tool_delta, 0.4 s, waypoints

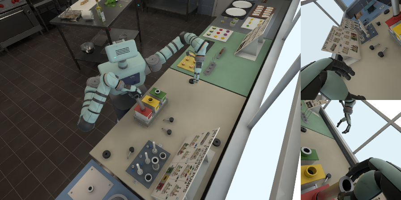R -138 764 668, 25 97 -3, 96 -25 -12, 31, tips 13 17 104, 20 60 106, 5 61 105. L 246 769 807, 0 100 0, 15 0 99, 46, tips 13 -10 104, 20 -68 106, 5 -68 105. Base. Camera 1019, -5 77 64, 100 7 0

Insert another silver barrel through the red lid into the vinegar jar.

R499508505510500500485t501514497i499493499m500493498 L500500500500500500499t500500500i500500500m500500500 B500500500
